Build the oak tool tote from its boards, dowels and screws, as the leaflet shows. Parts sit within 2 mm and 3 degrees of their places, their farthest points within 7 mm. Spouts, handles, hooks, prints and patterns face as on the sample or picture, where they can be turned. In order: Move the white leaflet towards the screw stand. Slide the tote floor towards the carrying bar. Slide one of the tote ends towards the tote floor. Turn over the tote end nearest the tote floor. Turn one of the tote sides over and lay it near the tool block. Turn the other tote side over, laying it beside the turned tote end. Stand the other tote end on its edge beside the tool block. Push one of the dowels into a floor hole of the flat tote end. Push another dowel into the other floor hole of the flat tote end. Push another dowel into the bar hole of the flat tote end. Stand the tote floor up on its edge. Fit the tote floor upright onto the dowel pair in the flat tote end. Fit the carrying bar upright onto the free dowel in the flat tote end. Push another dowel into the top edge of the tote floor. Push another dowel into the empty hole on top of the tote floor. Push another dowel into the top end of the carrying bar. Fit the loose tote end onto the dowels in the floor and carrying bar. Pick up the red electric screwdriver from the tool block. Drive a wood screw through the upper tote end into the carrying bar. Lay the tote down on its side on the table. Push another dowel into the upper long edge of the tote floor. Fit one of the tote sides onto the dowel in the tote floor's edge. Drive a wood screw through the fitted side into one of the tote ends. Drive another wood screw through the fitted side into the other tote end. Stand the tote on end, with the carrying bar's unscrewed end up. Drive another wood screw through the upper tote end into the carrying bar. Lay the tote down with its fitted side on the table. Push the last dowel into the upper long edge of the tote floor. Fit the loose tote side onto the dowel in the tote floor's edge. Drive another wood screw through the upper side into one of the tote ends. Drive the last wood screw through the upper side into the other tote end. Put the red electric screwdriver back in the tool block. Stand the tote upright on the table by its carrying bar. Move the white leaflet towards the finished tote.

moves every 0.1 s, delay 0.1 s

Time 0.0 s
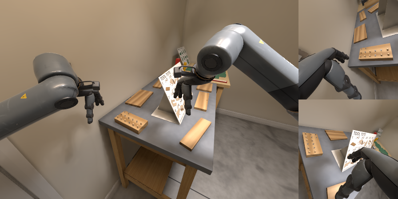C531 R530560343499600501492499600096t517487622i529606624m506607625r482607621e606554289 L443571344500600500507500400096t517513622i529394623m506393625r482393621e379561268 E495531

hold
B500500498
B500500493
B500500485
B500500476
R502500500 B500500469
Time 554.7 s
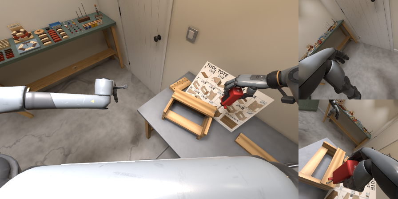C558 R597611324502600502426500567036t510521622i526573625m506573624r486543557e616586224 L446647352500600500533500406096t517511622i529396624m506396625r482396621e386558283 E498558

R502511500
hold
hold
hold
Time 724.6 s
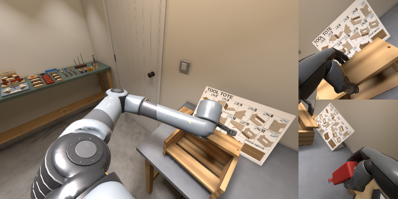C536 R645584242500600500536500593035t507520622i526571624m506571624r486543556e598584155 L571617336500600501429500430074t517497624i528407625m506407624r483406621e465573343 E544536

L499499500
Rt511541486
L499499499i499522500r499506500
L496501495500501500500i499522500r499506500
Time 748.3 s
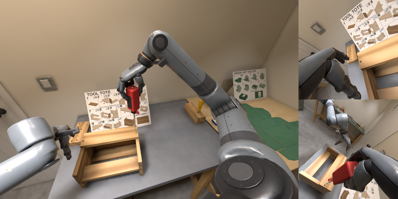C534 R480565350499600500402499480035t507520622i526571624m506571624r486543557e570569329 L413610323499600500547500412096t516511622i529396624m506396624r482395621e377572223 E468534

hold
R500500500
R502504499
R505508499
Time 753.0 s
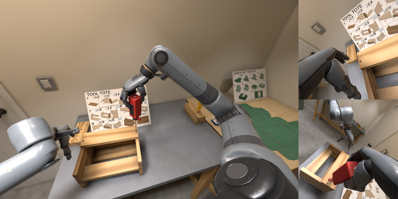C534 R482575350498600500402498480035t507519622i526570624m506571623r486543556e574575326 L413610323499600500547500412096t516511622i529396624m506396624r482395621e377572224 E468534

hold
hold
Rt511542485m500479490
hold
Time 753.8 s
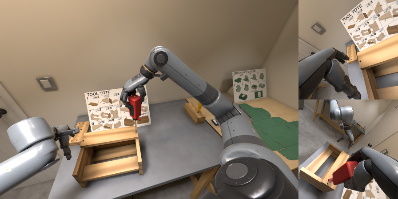C534 R482575350498600500402498480035t506519622i526570624m506571623r486543556e574575326 L413610323499600500547500412096t516511622i529396624m506396624r482395621e377572224 E468534

R500508502
hold
hold
R500508501
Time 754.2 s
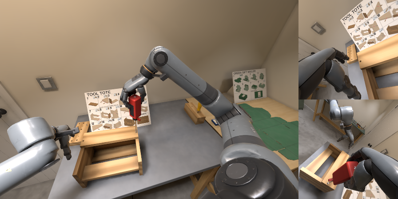C534 R482576350498600500402498480035t506519622i526570624m506571623r486543556e574575326 L413610323499600500547500412096t516511622i529396624m506396624r482395621e377572224 E468534

hold
hold
R500509501
R500510501
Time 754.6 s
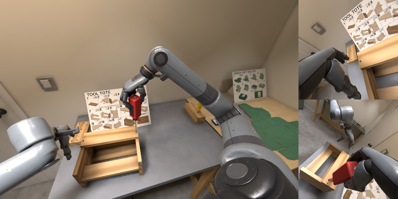C534 R482576350498600500402498480035t506519622i526570624m506571623r486543556e574575326 L413610323499600500547500412096t516511622i529396624m506396624r482395621e377572224 E468534

R501511502
R500511502
R500511502t514543484m500481493
R500512502
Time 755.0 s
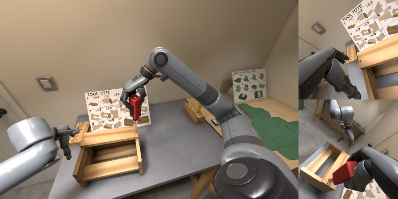C534 R482576350498600501402498480035t506519622i526570624m506571623r486543556e575575326 L413610323499600500547500412096t516511622i529396624m506396624r482395621e377572224 E468534

hold
hold
R500512502
R500512502
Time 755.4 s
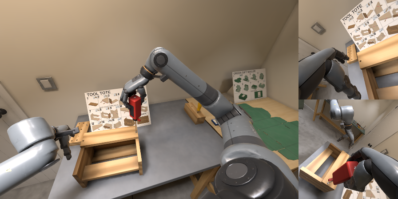C534 R482576350497600501402498480035t507520622i526571624m506571623r486543556e575575326 L413610323499600500547500412096t516511622i529396624m506396624r482395621e377572224 E468534

hold
R500512501
hold
R500512502
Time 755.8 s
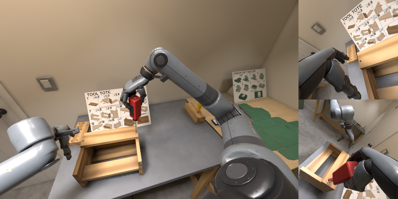C534 R482577350497600501402498480035t507520622i526571624m506571623r486543556e575575326 L413610323499600500547500412096t516511622i529396624m506396624r482395621e377572224 E468534

R500512502
R500512502
hold
R500512502
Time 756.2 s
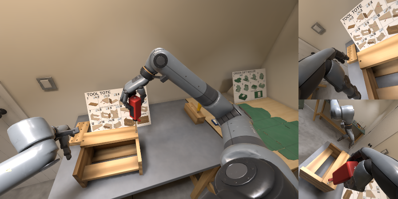C534 R482577350498600501402498480035t507520622i526571624m506571623r486543556e575576326 L413610323499600500547500412096t516511622i529396624m506396624r482395621e377572224 E468534

R500513502
hold
hold
hold
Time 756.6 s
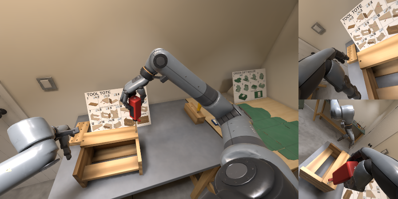C534 R482577350497600501402498480035t507520622i526571624m506571623r486543556e575576326 L413610323499600500547500412096t516511622i529396624m506396624r482395621e377572224 E468534

hold
hold
hold
hold
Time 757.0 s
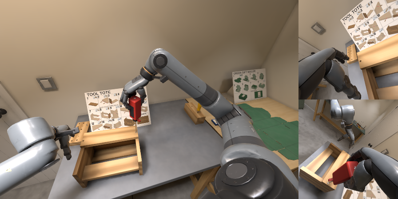C534 R482577350498600501402498479035t507520622i526571624m506571623r486543556e575576326 L413610323499600500547500412096t516511622i529396624m506396624r482395621e377572224 E468534

R500512502
R500513502
hold
hold
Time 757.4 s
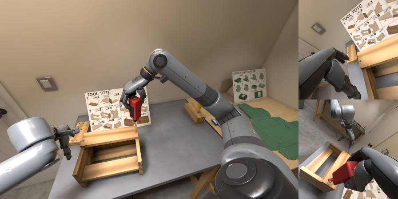C534 R482578350497600501402498479035t507520622i526570624m506571623r486543556e575576326 L413610323499600500547500412096t516511622i529396624m506396624r482395621e377572224 E468534

hold
hold
R500513502
hold
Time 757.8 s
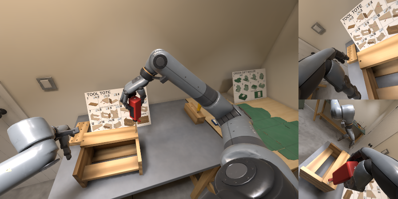C534 R482578350498600501402498479035t507520622i526570624m506571623r486543556e575576326 L413610323499600500547500412096t516511622i529396624m506396624r482395621e377572224 E468534

hold
hold
hold
R500513502
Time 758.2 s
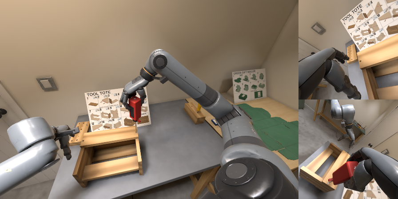C534 R482578350498600501402498479035t507520622i526570624m506571623r486543556e575576326 L413610323499600500547500412096t516511622i529396624m506396624r482395621e377572224 E468534

hold
hold
hold
R500513502
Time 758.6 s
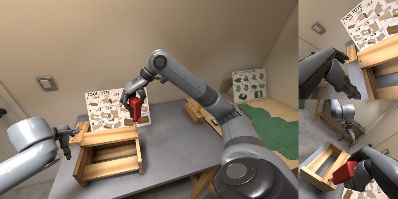C534 R482578350498600501402498479035t507519622i526570624m506571623r486543556e575576326 L413610323499600500547500412096t516511622i529396624m506396624r482395621e377572224 E468534

hold
hold
hold
hold
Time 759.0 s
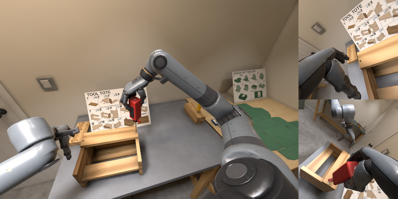C534 R482578350498600501402498479035t507519622i526570624m506571623r486543556e575576326 L413610323499600500547500412096t516511622i529396624m506396624r482395621e377572224 E468534

hold
hold
R500513502
hold
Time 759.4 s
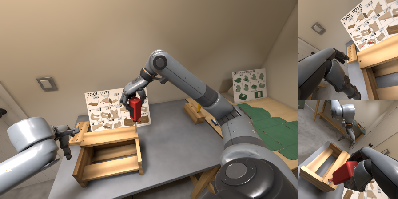C534 R482579350498600501402498479035t507519622i526570624m506571623r486543556e575576326 L413610323499600500547500412096t516511622i529396624m506396624r482395621e377572224 E468534

hold
R500513503
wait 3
R500509503
R500505503
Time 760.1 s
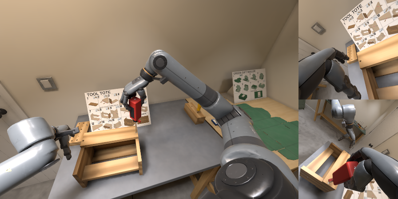C534 R482579350498600501402498479035t506519622i526570624m506571623r486543556e575576326 L413610323499600500547500412096t516511622i529396624m506396624r482395621e377572225 E468534

R500501502
R501496501
R501490500
R500485499
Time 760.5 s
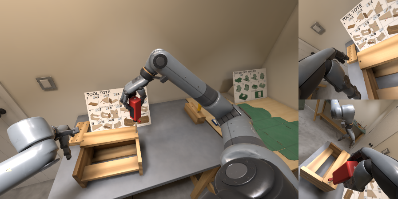C534 R482578350498600500402498480035t509520622i526572624m506572624r486543557e575576325 L413610323499600500547500412096t516511622i529396624m506396624r482395621e377572223 E468534

R500488499
Rt509542484
R500499500
hold
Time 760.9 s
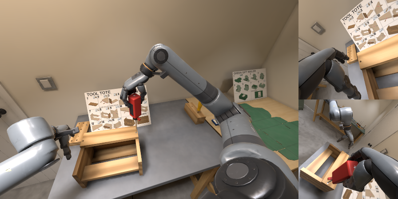C534 R482574350499600500402498480035t510520623i526572625m506571624r486543557e574574326 L413610323499600500547500412096t516511622i529396624m506396624r482395621e377572224 E468534

hold
hold
R500490498501499500500t508542484
R500481497
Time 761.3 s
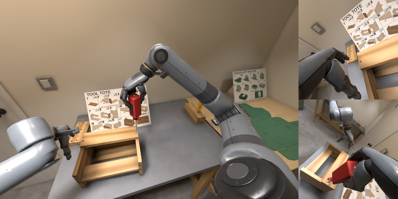C534 R482574350499600500402499480035t509520622i526572625m506572624r486543557e574574326 L413610323499600500547500412096t516511622i529396624m506396624r482395621e377572223 E468534

R500474497
R500472498
R500475499
R500481500
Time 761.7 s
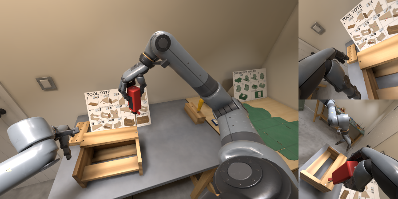C534 R482563349499600501402499480035t508520622i526572625m506572624r486543557e571570328 L413610323499600500547500412096t516511622i529396624m506396624r482395621e377572223 E468534

R500490500
R500496500
R500499499
hold
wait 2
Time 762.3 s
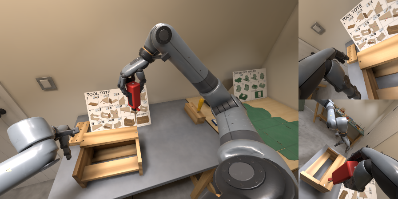C534 R482560349499600500402499480035t508520622i526572625m506572624r486543557e570567330 L413610323499600500547500412096t516511622i529396624m506396624r482395621e377572223 E468534

Rt508541485
R500500500
hold
hold
hold
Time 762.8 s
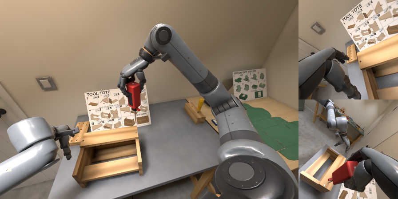C534 R482560349499600500402499480034t507520622i526571625m506572624r486543557e570567330 L413610323499600500547500412096t516511622i529396624m506396624r482395621e377572223 E468534

B504500500
B516500500
B530500501
R497501505500499500500 B541500501
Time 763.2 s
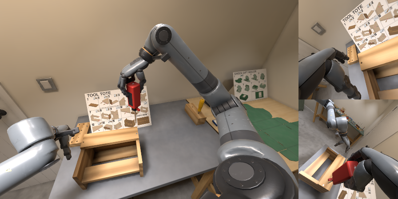C534 R482559350498600501402498479034t507520622i526571625m506572624r486543557e569568330 L413609323499600500547501412096t516511622i529396624m506396624r482395621e377572224 E468534

B543500501
B537500500
B523500500
hold
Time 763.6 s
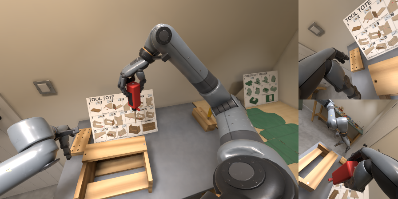C535 R482561349499600500402499479034t507520622i526571625m506572624r486543557e572567326 L414611322500600499547499412096t516511622i529396624m506396624r482395621e380571220 E468534

hold
hold
hold
hold
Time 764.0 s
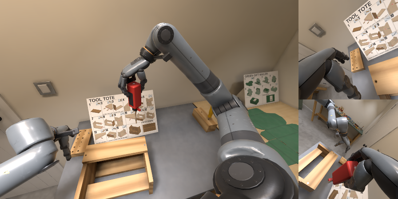C534 R482559349498600501402498479034t507520622i526571625m506572624r486543557e570568330 L414610322499600500547501412096t516511622i529396624m506396624r482395621e376572224 E468534

hold
hold
hold
hold
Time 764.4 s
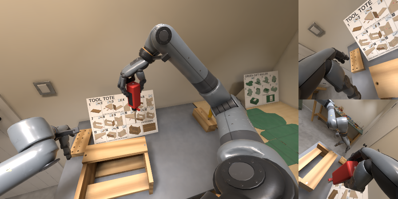C534 R482561349499600500402499479034t507520622i526571625m506572624r486543557e571567328 L414611322499600499547499412096t516511622i529396624m506396624r482395621e378572222 E468534

hold
R487498502500505500500 L488495490
R471501510500510500500 L472492485
R458501513500515500500 L460489479
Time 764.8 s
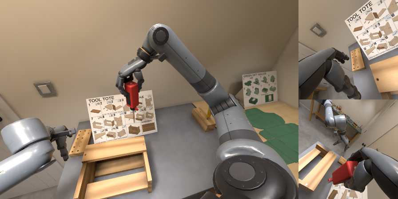C534 R478560351498600501401498483034t507520622i526571625m506572624r486543557e567567331 L409609321499600500547500412096t516511622i529396624m506396624r482395621e376571222 E468534

R452499512501517500500 L458486473
R451497510501518501500 L464486474
R452497511501519501500 L475488481
R453498514501519501500 L487494491
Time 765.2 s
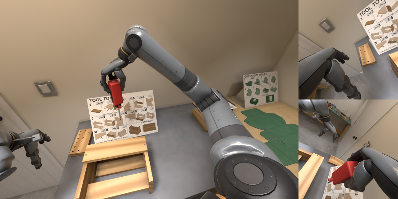C534 R459560356499600501400499508034t507520622i526571625m506572624r486543557e557564335 L395604311499600500547500412096t516511622i529396624m506396624r482395621e374564206 E468534

R451499515501519501500
R450500515501519501500
R450499514501519501500
R450498512501519501500t508540485m500480491
